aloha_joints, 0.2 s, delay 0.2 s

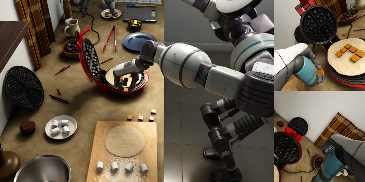R joints 144 35 -73 94 75 -97 55, 798 -95 313, 0 0 -100, 100 0 0, 119, tips 21 -14 152, 30 130 154, 6 130 155. L joints -7 124 51 124 79 -54 59, 692 201 98, 2 0 -100, -98 21 -3, 7, tips 21 -37 153, 24 -75 155, 9 -55 87. Torso joints 290. Camera 726 1212 999, -6 -74 -67, -100 9 0
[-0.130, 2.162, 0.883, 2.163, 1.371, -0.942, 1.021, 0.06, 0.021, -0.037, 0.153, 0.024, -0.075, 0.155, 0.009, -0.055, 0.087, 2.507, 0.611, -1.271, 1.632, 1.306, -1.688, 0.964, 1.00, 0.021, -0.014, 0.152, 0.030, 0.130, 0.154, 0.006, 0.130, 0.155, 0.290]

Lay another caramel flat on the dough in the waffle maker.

[-0.119, 2.341, 0.942, 2.234, 1.332, -1.053, 1.395, 0.00, 0.021, -0.042, 0.152, 0.024, -0.072, 0.155, 0.009, -0.055, 0.087, 2.507, 0.609, -1.272, 1.631, 1.305, -1.688, 0.965, 1.00, 0.021, -0.014, 0.152, 0.030, 0.130, 0.154, 0.006, 0.130, 0.155, 0.290]
